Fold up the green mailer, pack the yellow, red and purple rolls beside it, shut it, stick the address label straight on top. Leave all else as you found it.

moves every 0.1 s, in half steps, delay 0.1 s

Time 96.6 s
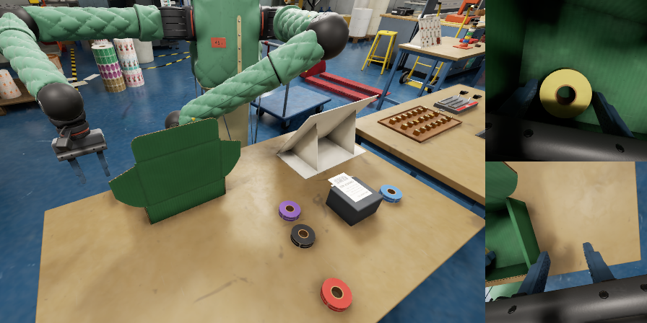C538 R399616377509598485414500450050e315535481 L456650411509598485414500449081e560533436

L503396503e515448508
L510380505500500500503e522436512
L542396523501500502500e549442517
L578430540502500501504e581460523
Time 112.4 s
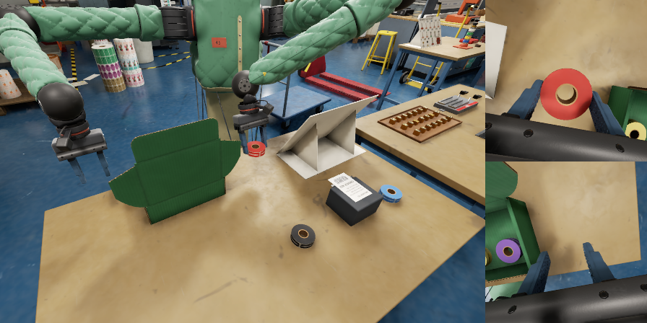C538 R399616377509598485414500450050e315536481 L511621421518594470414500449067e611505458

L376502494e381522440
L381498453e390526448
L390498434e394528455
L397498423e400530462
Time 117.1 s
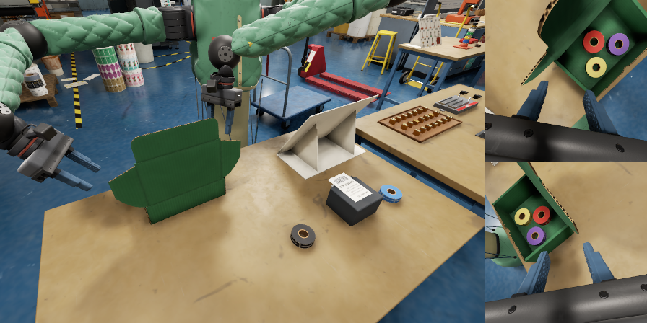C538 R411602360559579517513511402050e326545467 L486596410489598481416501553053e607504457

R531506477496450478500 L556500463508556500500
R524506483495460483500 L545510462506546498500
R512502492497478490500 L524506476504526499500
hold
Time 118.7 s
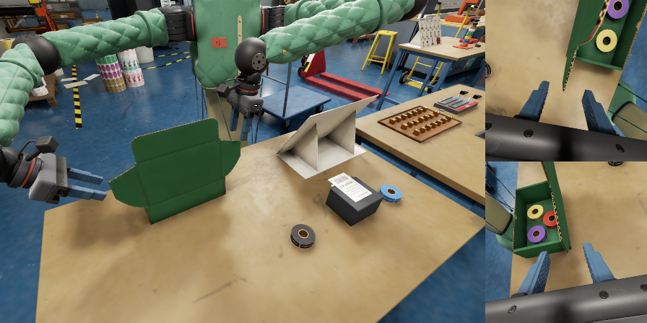C538 R418604354562569538551502414050e341552453 L499595402484598493448497585050e618512461

R531528522 L494544500498502501500e479528479
R539540528501502502500 L492558500
R534534526501502502460 L493552498498500499460
R524520518500500500460 L498534501499500498460
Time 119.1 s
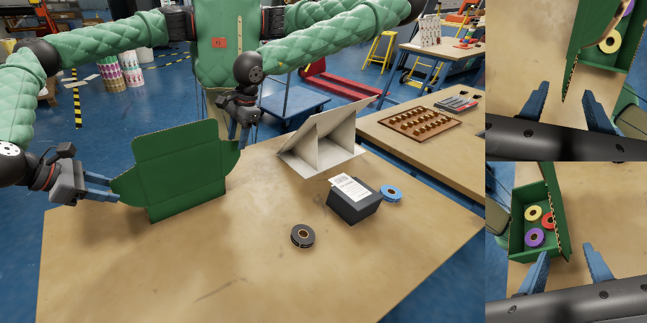C538 R423610358561569538550502414050e340554454 L497604402484598493448498586050e617514459

R511506509498500501460 L501510502500500500460
R504496505498500501463 L501496504499500502478
hold
hold
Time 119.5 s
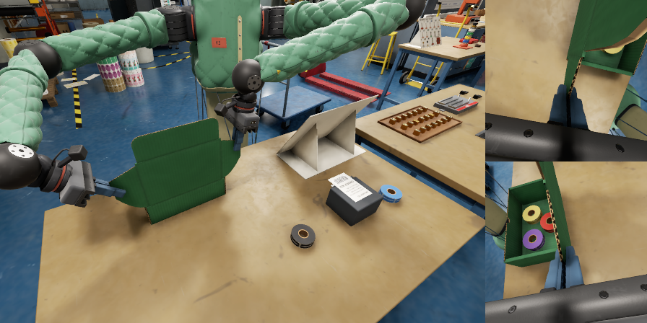C538 R425612359561570537551502414002e340555455 L497608402484598493448498586002e616517458

R501496502500502500500 L501496502500498500500
R500496506500514500500 L498496507500488500500
R498494513500526500500e477500521 L493496512498474501500
R493494521498540499500 L488496518498460499500
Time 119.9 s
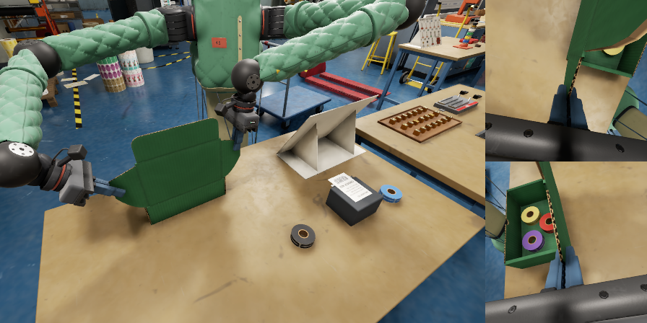C538 R425612360563570533545502411002e338556456 L496608402485599492444498583002e616517457

R494494524498546499500 L485496521498452499500e469484486
R495496526498554499500 L481496522498448499500e462480484
R497496526498556499500 L481498520498446499500e462486482
R499498527498558499500 L478500517498444499500e454490478
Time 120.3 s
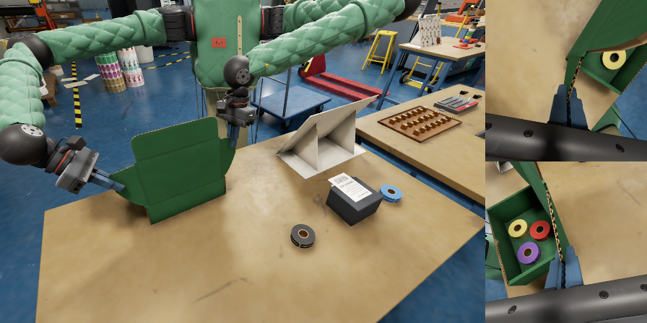C538 R423612364571570509513500401002e326554468 L493607406490598486420500560002e612512457

R501498527498556499500 L477500515498442499500e454490478
R505500526499554498500 L479500512498444499500e450492477
R507498525499552498500 L478500510498448499500e452494478
R507498523499548498500 L479498508498450499500e450494479
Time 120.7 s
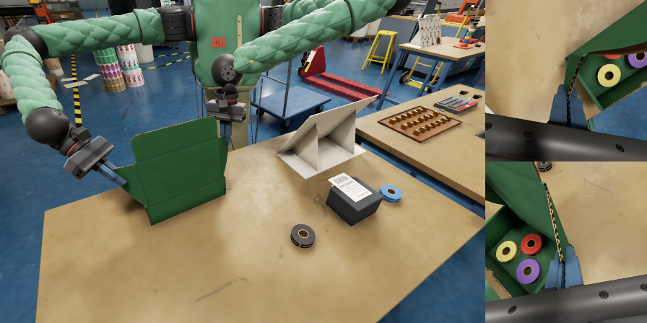C538 R424613369570568480474498404002e315551481 L488608409497598481403502524002e604508454

R507498523499546498500 L479498506498452499500e450498479
R508498521499542498500 L480498504496456499500e453500480
R509496518499538498500 L484498502496460499500e457502481
R511498516499536498500 L485498500498464501500e460504482
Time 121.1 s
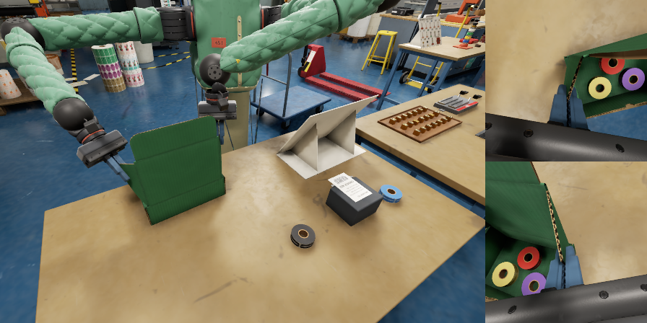C538 R425613373561567458444498417002e310546488 L484608409504598479400502491002e596505451

R511498516499534498500 L485498500498466501500
R511498516499532498500 L487500499498468501500
R513498515499530498500 L487498499498468499500
R514498513499532498500 L487498499498468499500
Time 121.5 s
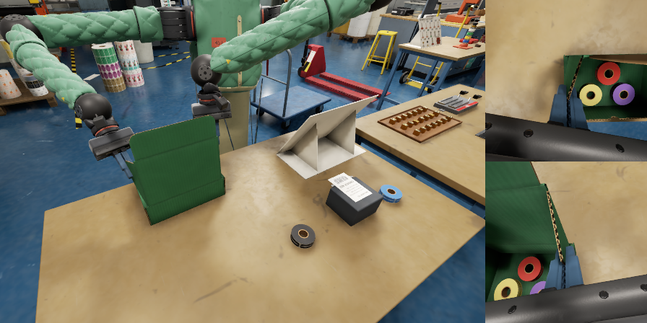C538 R426613375550566444426499433002e309544490 L480608409508597479405501468002e590504449

R514498513499532498500 L487498499496466501500
R514498513499534498500 L487498498496466501500e461504486
R513498511499532496500 L489500497496468499500
R504504515489522491500 L487506506486478494500
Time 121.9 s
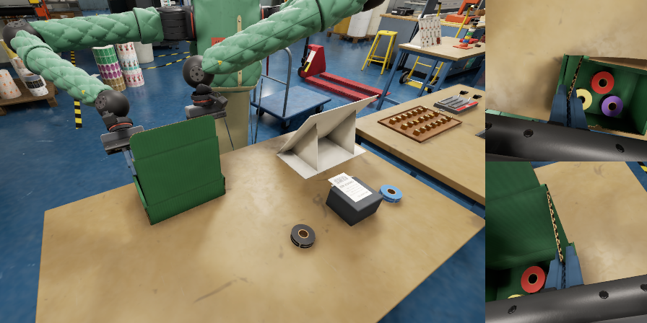C538 R429613377536565433412500453002e310548488 L477608408513597480416500446002e584504447

R495510520477508486500 L487514518475492486500
R488516524470500482500 L485518527470500482500
R488518524468500482500e485548535 L485522529467500480500e412482490
R491520521468498484500e488544530 L489524526467500480500
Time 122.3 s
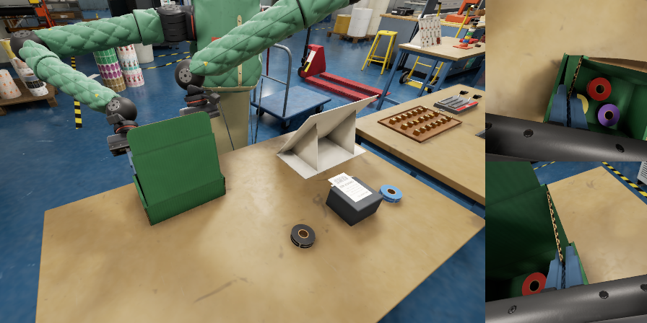C538 R427616381539546420409503458002e306559496 L474612412525590463419498441002e569499445

R494518516471498485500 L493524525470502482500
R494518514473496487500 L495522520472504483500
R494518514476496490500 L497522518477504484500
R495514512481496493500 L496518516480502487500
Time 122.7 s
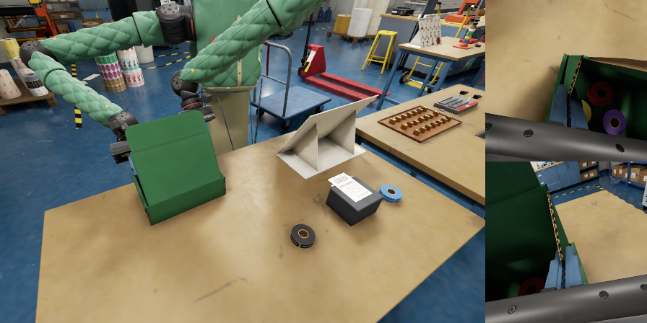C538 R426620383544526414411504455002e305566501 L473617415533579448418496443002e557497444

R498506507491498496500 L499510511488502493500
R501500504
hold
L502498501500500500500
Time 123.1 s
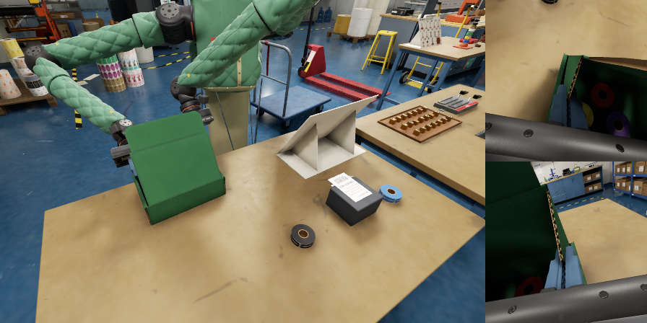C538 R425622384546519413411504454002e304572504 L472618417536573442417496444002e549497444

hold
hold
L501498502500500500520
hold
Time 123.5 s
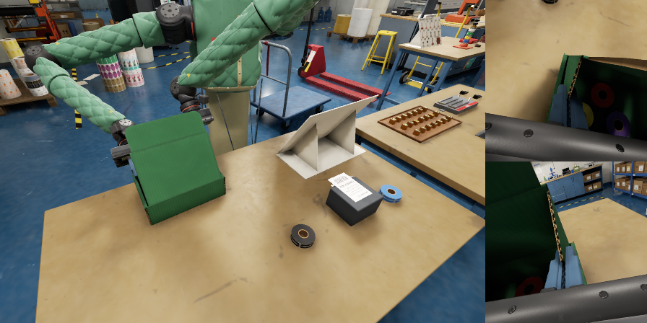C538 R425622384546519413411504454002e304571504 L472618417536573442417497444002e549497444

hold
hold
L499484511500502500500
L487448535502506499500e493468512
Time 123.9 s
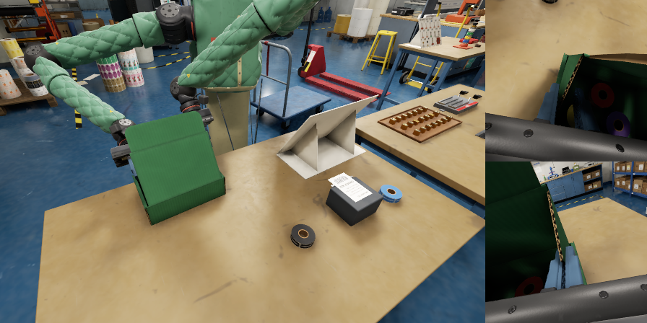C538 R425622384546520413411504454002e304571504 L472618417536573442417497444022e549497444

L477410557508516498500e503440524
L477388559517534495500e533428534
L486388546527550492505e567434537
L494388524531558491500e588444537
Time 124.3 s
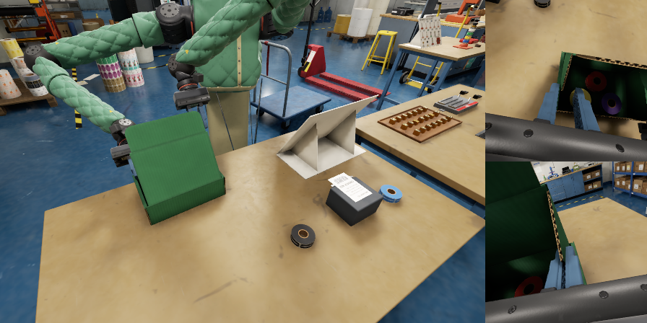C538 R425622384546520413411504454002e304571504 L467598427526579444407505464026e556481451

L500400506531558493507e590464532
L499412488533560493500e590484524
L498428471533562493509e581506514
L496450451533560491500
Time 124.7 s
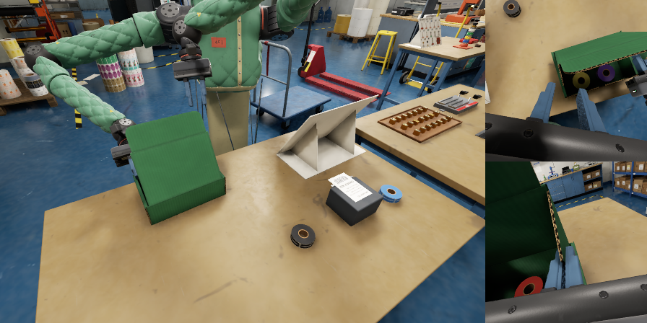C538 R425622385546520414411504454002e304571504 L467582427511588454401513502041e571475457

L498468434531560491508
L496484428531560493500
L494496429531562493506
L485520434531560493500e487582456
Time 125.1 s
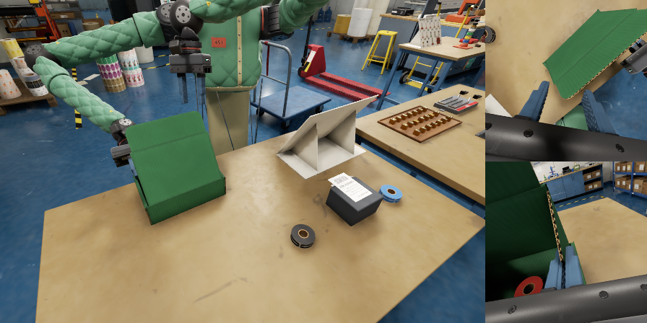C538 R425622385546520414412504454002e304571504 L465576413500596473412513546056e582483456

L474542439531560491506e460588449
L469556442531562491500e443598446
L470556454527554492500e441592452
L474544489516532498500e453562468
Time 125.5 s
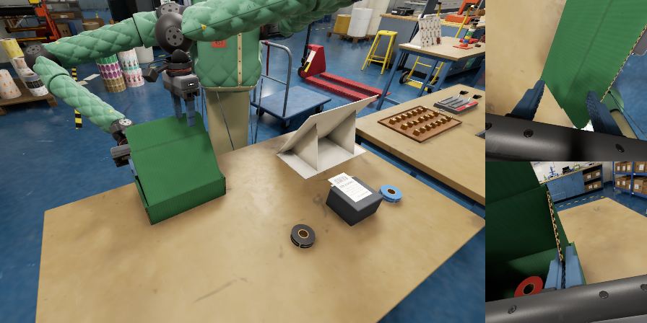C538 R425622384546520414412504454002e304571505 L460585400499600496440503580062e578499447

L481532520504512499500
L485528534
L488538530
L492546523
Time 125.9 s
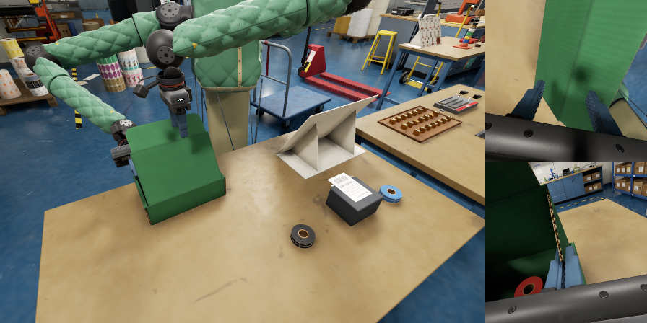C538 R425622385546519413411504454002e304571505 L456593402500600500448500585061e573506443

L497550511
L502548501e482532488
L507542496501500502495e489530491
L507530496508500506500
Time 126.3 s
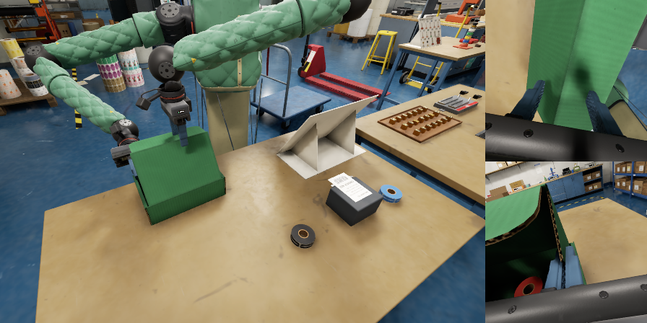C538 R425622384546519413412504454002e304571504 L455602404500600500448500585062e571511442

L508522498515500508492
L506520498517500510500
L506518498513498509492
L506512498498498499500
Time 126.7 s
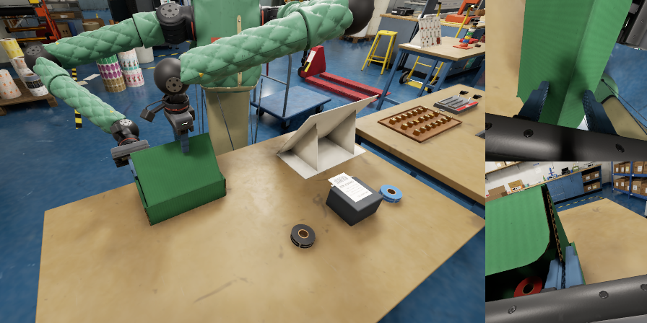C538 R425622384545519413411503454002e304571504 L455606403493599511448487585045e574518440

L506512498485500490490
L505510496480500487500
L508508498483500490500
R502496501500500500500 L508508498490498495500
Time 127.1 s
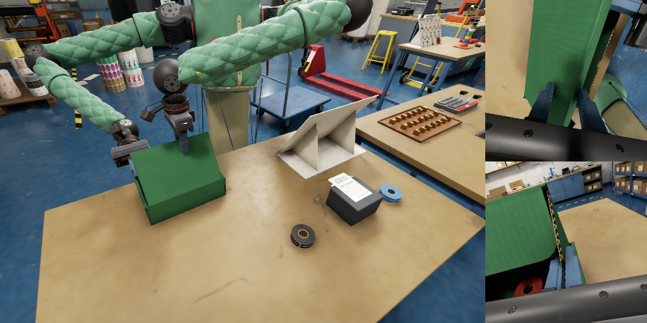C538 R425622384546520413411504454002e304571505 L456607402499600502448498585035e572516441

L506506498
hold
hold
hold
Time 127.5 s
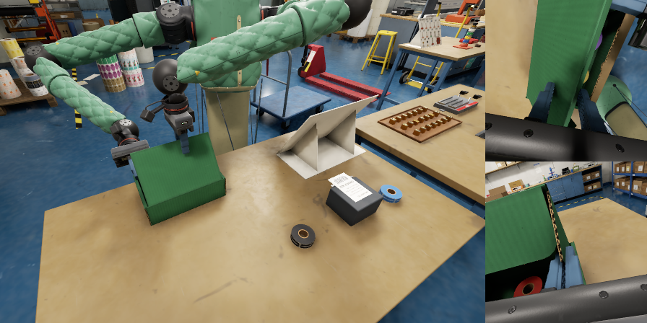C538 R425622384546520413411504454002e304571504 L456608401500600500447500585035e571515441

R501496504500500500513
hold
hold
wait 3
R499494511
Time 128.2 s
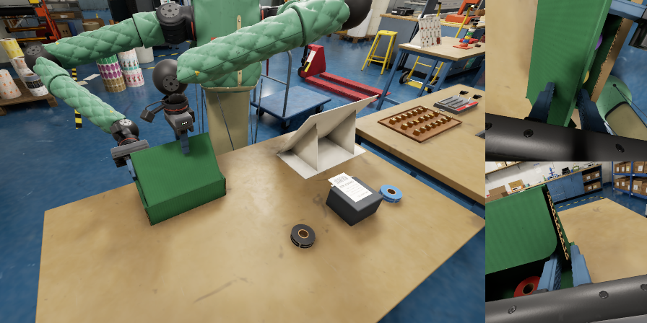C538 R425622384546520413411504454015e304571504 L456608401500600500447500585035e571515441

R487490533
R465480554
R434468552
R413460537 L501502504495500497500
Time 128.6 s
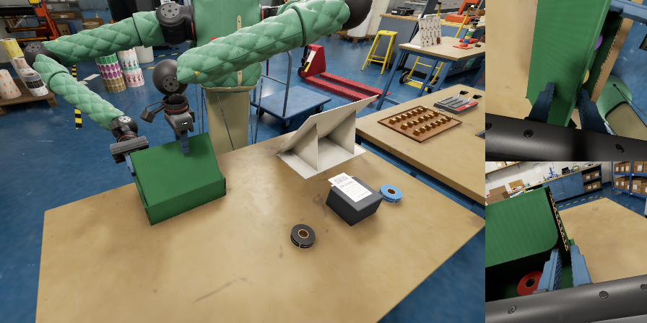C538 R421621390546520413411504454015e301569510 L456608401500600500448500585035e571515441

R414464512 L497510511485500492500e466486497
R432468496 L493520521475500486500e449474498
R465482493 L489528526470500484500e433468498
L489532526467500480500
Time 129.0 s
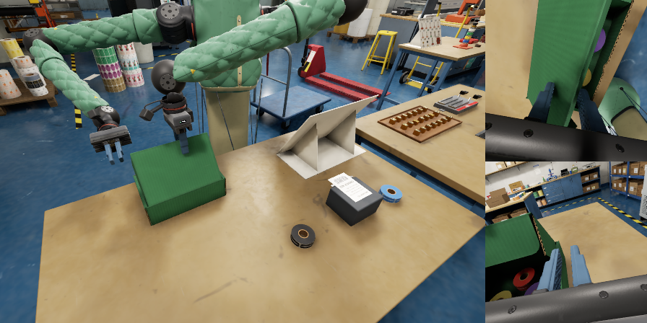C538 R405614394546520413411504454015e295559524 L455610403505599491448510585035e567511441

L491536526465498479500
L492536523465498481500
L491536521467500480500
L493538519467500480500
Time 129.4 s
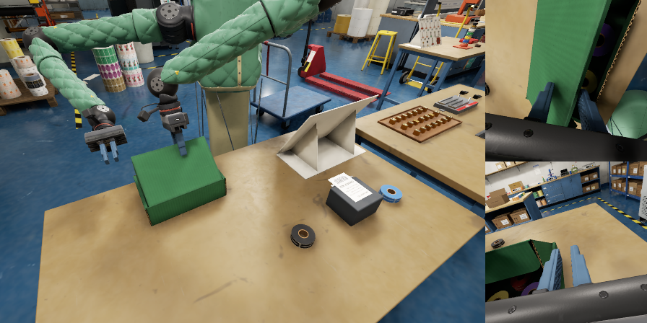C538 R403614393546520413411504454015e295559525 L453617408519593468451537579036e552504441

L494540516465500481500e395502503
L494536516473500485504
L493522519499502498500
L493510521522502510509
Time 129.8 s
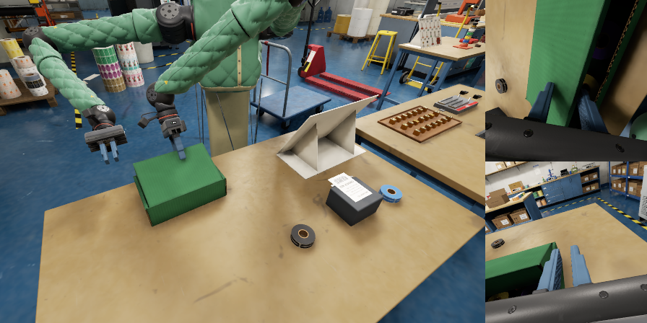C538 R403613393546520413411504454015e295559525 L451625411530580449458560568039e534502442

L497504518533502520500
L495506518535502521506
L494506516535500521500e558550485
L492508515535500521504e552554487
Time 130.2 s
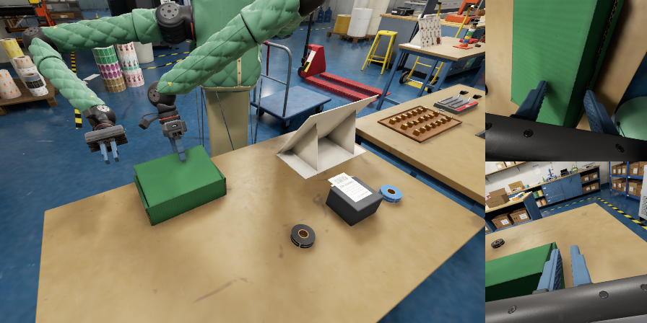C538 R404613393546520413411504454015e295559525 L449628414519592467453538580055e547510439

L491506513535500519500
L495508512535500519500
L498508509531500520500
L502512506526500518500
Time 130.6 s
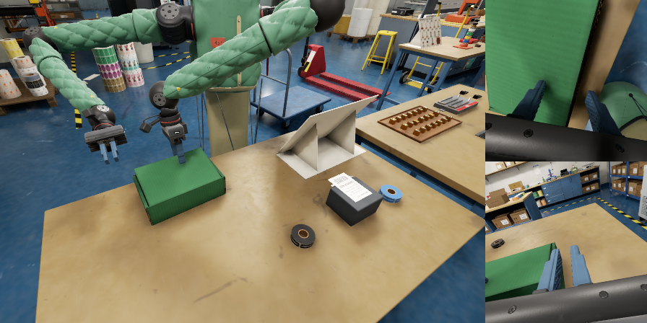C538 R403613393546520413411504454015e295559525 L447629416506599490450511586060e559521438

L504514505515500510500
L501514504
L501514504
L501512502
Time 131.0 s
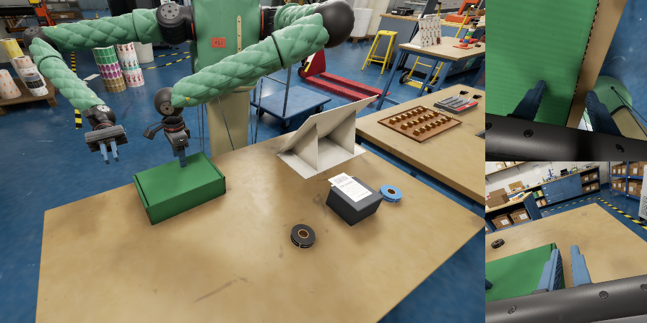C538 R403613393546520413411504454015e295559525 L447632417500600500449500586060e562526437

R502496501
L502492501500500500495
L504462501e494484502
L506434498500500500490e504468505
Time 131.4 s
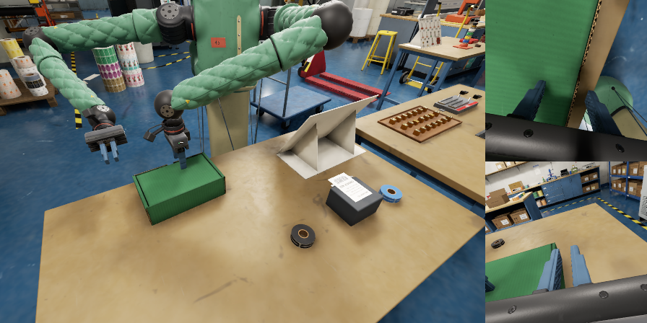C538 R403613393546520413411504454015e295559525 L447633417500600499449501586060e562527437

L505418496e506464507
L504428499e504474505
L502456499
hold
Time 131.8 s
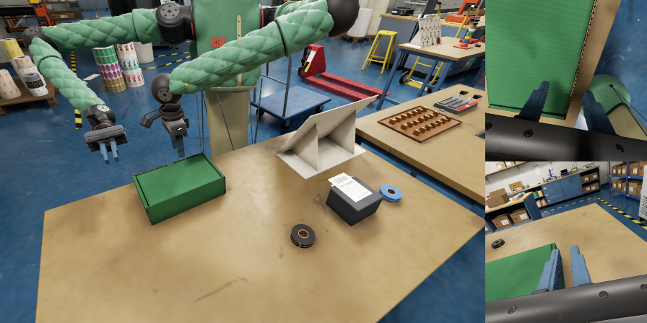C538 R403613393546520413411504454015e295559525 L448620416500600499449501586050e564518439

hold
hold
hold
hold
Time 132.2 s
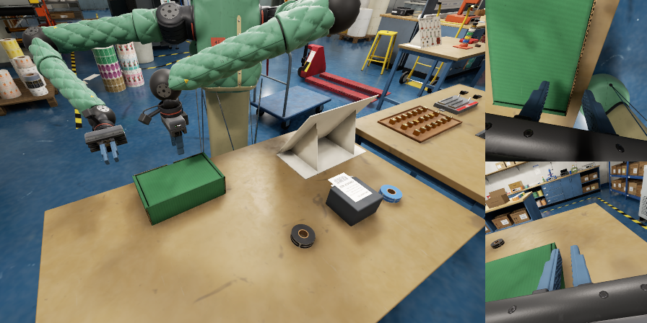C538 R403614393546520413411504454015e295559525 L448618416500600500449500586050e564517439

R501494504 L503494503
R501492504
R503494503 L501496504
hold
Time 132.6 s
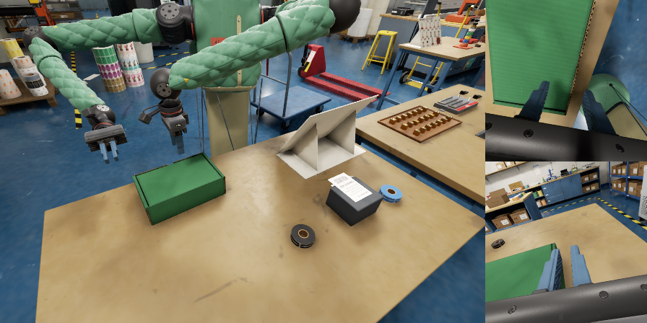C538 R403613393546520413411504454015e295558525 L448618416500600500449501586050e564517439

hold
R496472522495494505500 L502464501
R501450539489488512503 L502430501500500500497
R547450541482480518500 L507392494e505456511
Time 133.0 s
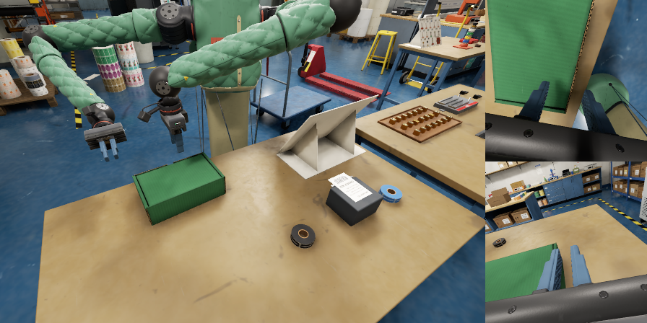C538 R403608397548518414413499451015e294555530 L448611416500600500449500586047e566514440

R601470525481476520504 L512382484500498500490e508452514
R636486509481476522500e527544413 L522382452e512460513
R639494500483478521500e534544401 L532410424502498499486e510482507
R641496499483478520500e541540395 L544434398e507498502
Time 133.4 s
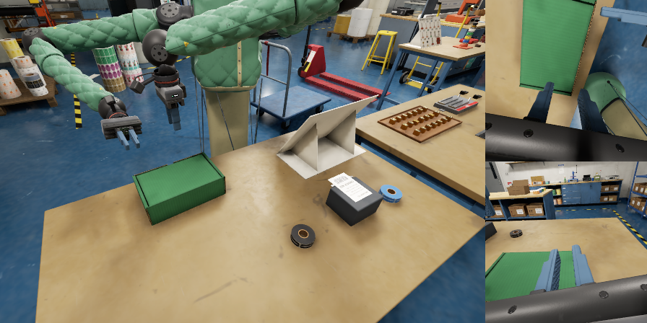C538 R426605400559516421424479439019e298561516 L452589407500600500448500586023e570504443

R636496503483478520503e547536395 L546458393500498500491e503514497
R637494505481478520500e552528391 L542472407e496520493
R639492506481478520500e561522385 L533480426498498501500e491520492
R637494507483478520500e567514385 L520490459e485516492
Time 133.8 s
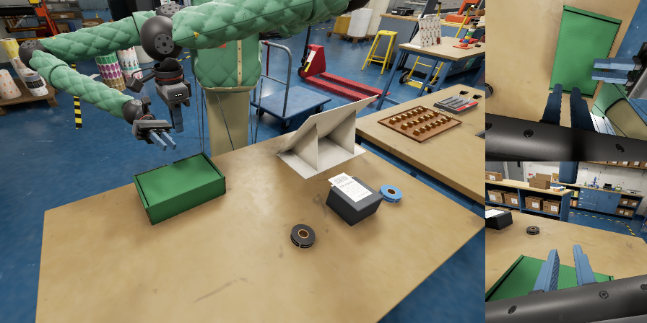C538 R451605399568515428436463432022e305566501 L459583388500600500448500585014e572505444

R635496505483478520503e575506385 L509496487
R636496503483478520500e580500386
R636498503483480520500e590494385
R637498505483480520500e597484387
